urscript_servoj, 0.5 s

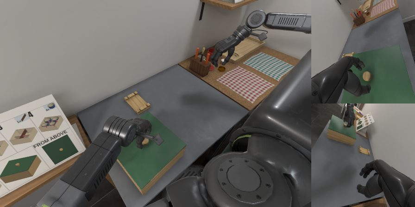R joints 62 92 -65 115 113 -57 -42, 347 -351 242, 0 0 -100, 52 85 0, 27, tips 15 26 124, 24 68 125, 6 68 125, -10 40 66, -21 39 59. L joints 66 70 -87 131 68 -48 6, 314 183 143, -6 5 -100, -53 84 8, 56, tips 15 -15 124, 24 -88 125, 7 -85 125, -10 -41 65, -22 -39 58. Torso joints 374. Base. Camera 60 329 692, 50 -42 -75, -66 -75 -2
servoj([1.0745, 1.6005, -1.1396, 2.0145, 1.9739, -0.9940, -0.7407]) # right
rq_move(184) # right
set_thumb([0.015, 0.026, 0.124]) # right
set_index([0.024, 0.068, 0.125]) # right
set_middle([0.006, 0.068, 0.125]) # right
set_ring([-0.010, 0.040, 0.066]) # right
set_little([-0.021, 0.039, 0.059]) # right
servoj([1.1469, 1.2260, -1.5235, 2.2942, 1.1831, -0.8336, 0.1114]) # left
rq_move(107) # left
set_thumb([0.015, -0.015, 0.124]) # left
set_index([0.024, -0.088, 0.125]) # left
set_middle([0.007, -0.085, 0.125]) # left
set_ring([-0.010, -0.041, 0.065]) # left
set_little([-0.022, -0.039, 0.058]) # left
set_torso([0.374])
set_base([0.000, 0.000, 0.0000])

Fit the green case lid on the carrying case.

rq_move(183) # right
set_ring([-0.010, 0.041, 0.066]) # right
servoj([1.2504, 1.4028, -1.4027, 2.1326, 1.6943, -0.9095, -0.4306]) # left
rq_move(127) # left
set_index([0.024, -0.079, 0.125]) # left
set_middle([0.007, -0.078, 0.125]) # left
set_ring([-0.010, -0.041, 0.066]) # left
set_little([-0.022, -0.039, 0.060]) # left
